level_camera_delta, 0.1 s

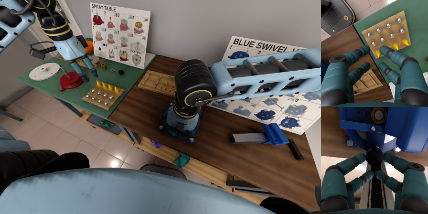R 62 362 146, 0 100 0, 96 0 -28, 29, tips 18 -22 130, 19 23 131, -19 9 127, -19 -9 127. L -277 273 335, 0 100 0, -66 0 75, 16, tips 19 17 131, 19 -16 131, -19 -16 131, -19 16 131. Base. Camera 454, 0 83 56, 100 0 0

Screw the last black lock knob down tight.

R493500504500548500498t501503501i500501500m500510504r500490504 L500500500t500499500i500500500m500500500r500500500 B500500500
